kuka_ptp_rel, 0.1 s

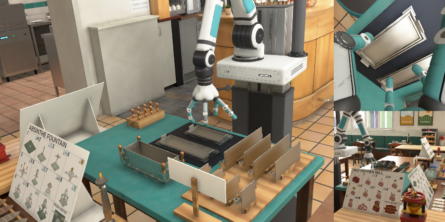R joints 4 17 140 -1 23 2, 392 -21 931, 0 -1 -100, 100 -9 0, 101, tips 0 -58 147, 112 -37 129, 35 48 147, -34 47 147, -111 -36 131. Torso joints 745. Base. Camera 1497 718 1497, -71 -61 -37, -62 78 -9

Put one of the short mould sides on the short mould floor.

GRIP(101.4)
